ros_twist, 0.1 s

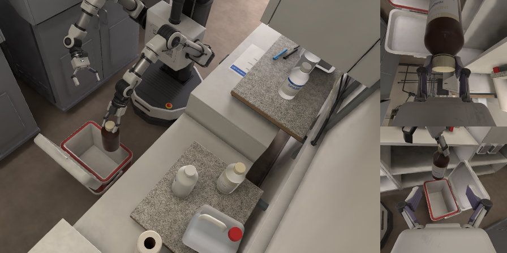R 646 -73 711, 37 82 -44, 93 -29 23, 96. L 735 156 656, 55 7 -83, -12 99 0, 46. Camera 1252 715 1917, -52 -17 -83, -58 79 20

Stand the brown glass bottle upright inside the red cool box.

right_twist: {linear: {x: 0.000, y: 0.000, z: 0.000}, angular: {x: 0.00, y: 0.00, z: 0.00}}
right_gripper: {position: 0.096}
left_twist: {linear: {x: 0.072, y: -0.056, z: -0.217}, angular: {x: -0.07, y: 0.00, z: -0.20}}
left_gripper: {position: 0.030}
